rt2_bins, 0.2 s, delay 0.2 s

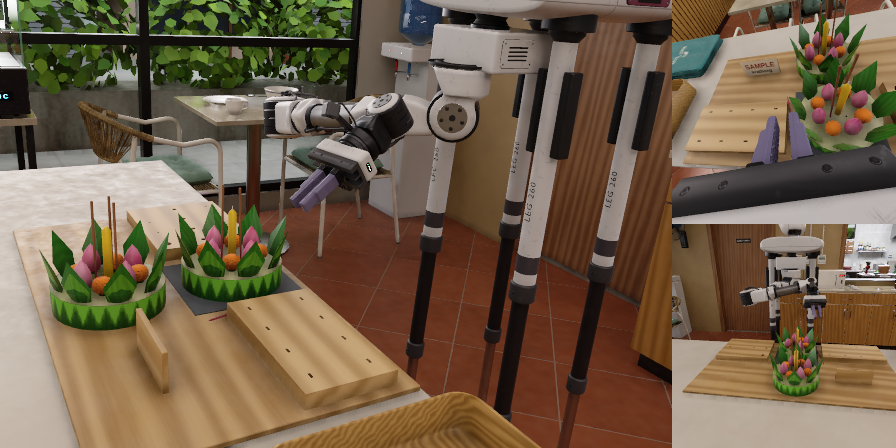R 684 165 178, 82 14 -56, 17 -99 0, 14. Base. Camera 1192 1072 517, -50 -79 -34, -86 51 6

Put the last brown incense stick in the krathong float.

0 128 128 128 128 128 128 222 130 129 128
